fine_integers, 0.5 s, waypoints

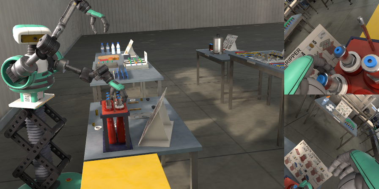R 503 -31 693, 6 1 -100, 96 27 6, 38, tips 15 20 124, 21 74 125, 4 73 125, -13 74 122, -28 76 109. L 590 -73 260, 0 0 -100, -97 24 0, 45, tips 17 -18 124, 24 -78 126, 7 -76 125, -10 -43 56, -22 -41 51. Base. Camera 1000 -1754 799, -15 95 -28, 99 14 -5
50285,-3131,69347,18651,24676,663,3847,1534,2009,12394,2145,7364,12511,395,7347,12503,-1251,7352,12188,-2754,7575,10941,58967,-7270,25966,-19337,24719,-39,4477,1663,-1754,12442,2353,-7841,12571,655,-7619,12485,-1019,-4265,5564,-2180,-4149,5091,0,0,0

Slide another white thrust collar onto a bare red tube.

50374,-3182,69421,18653,24676,660,3824,1524,2017,12367,2141,7348,12508,397,7331,12498,-1248,7341,12184,-2750,7592,10941,58947,-7268,25874,-19336,24721,-43,5863,1613,-963,12455,2370,-8474,12566,657,-8360,12501,-1019,-4065,5764,-2130,-3999,5291,4,18,-2
